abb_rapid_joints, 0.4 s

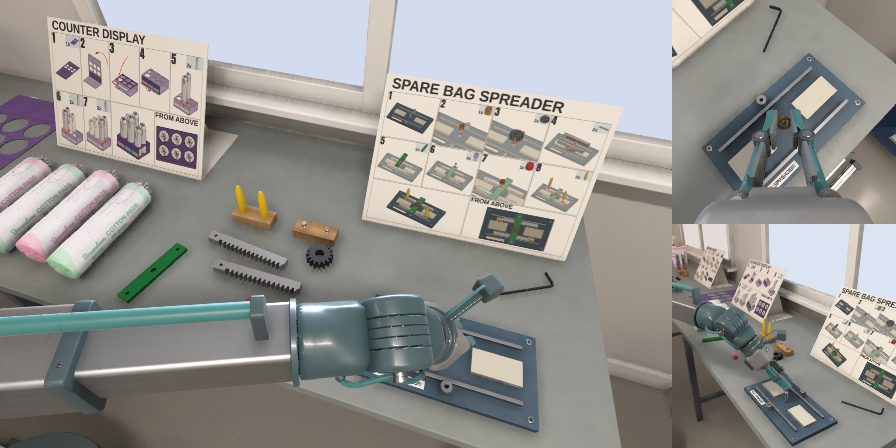R joints 67 88 174 164 21 -52 147, 471 -834 84, 49 -44 -76, -67 -74 0, 16. Torso joints 591. Base. Camera 178 -721 617, 64 18 -75, 29 -96 2
MoveAbsJ [67.2,88.2,173.5,164.2,20.8,-52.1,147.4], vmax, fine, tool0;
g_MoveTo 15.9;
Set_torso [591.0];
Set_base [0.0,0.0,0.0];

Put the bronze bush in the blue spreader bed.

MoveAbsJ [67.2,87.8,173.6,164.3,20.8,-51.6,147.3], vmax, fine, tool0;
g_MoveTo 8.2;
